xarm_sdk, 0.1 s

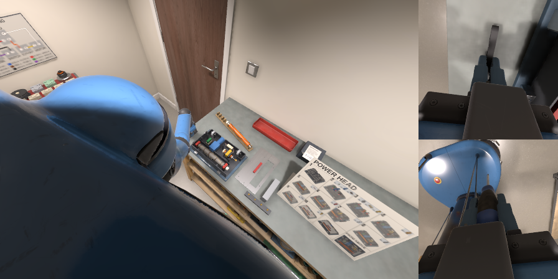R 139 -220 798, 0 0 -100, -9 -100 0, 30. L 452 587 845, 10 0 -99, 1 -100 0, 8. Base. Head 44 56. Camera 81 49 1728, 40 39 -83, 69 -72 0
right.set_servo_cartesian([139.2, -219.5, 797.6, -179.9, -0.1, -5.0])
right.set_gripper_position(269)
left.set_servo_cartesian([451.9, 586.6, 844.8, -179.9, -5.8, 0.6])
left.set_gripper_position(71)
base.move(0.0, 0.0, 0.0)
head.move(43.9, 56.1)

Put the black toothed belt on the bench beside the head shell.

right.set_servo_cartesian([139.2, -219.6, 797.8, -179.9, -0.1, -5.0])
right.set_gripper_position(1)
left.set_servo_cartesian([451.9, 586.6, 844.5, -179.9, -5.8, 0.6])
left.set_gripper_position(207)
base.move(0.0, -0.1, 0.0)
